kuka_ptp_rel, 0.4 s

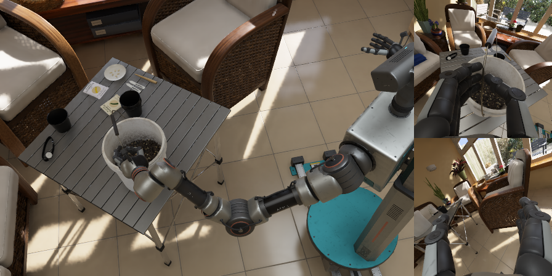R joints -29 5 58 132 -85 55 -121, 362 -451 214, 98 16 -7, 12 -91 -39, 126, tips 0 -75 145, 23 74 147, 0 74 147, -23 74 147. L joints 44 48 16 83 67 -78 68, 689 654 342, 89 -25 -37, -25 -97 6, 3, tips 0 11 145, 23 -10 146, 0 -9 146, -23 -10 146. Torso joints 548. Camera -115 962 1609, 41 -36 -84, -73 -68 -7

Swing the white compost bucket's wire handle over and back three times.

L: PTP_REL {A1 -15.56, A2 2.40, A3 -1.53, A4 25.24, A5 -7.52, A6 0.13, A7 -15.18}
L: GRIP(3.0)
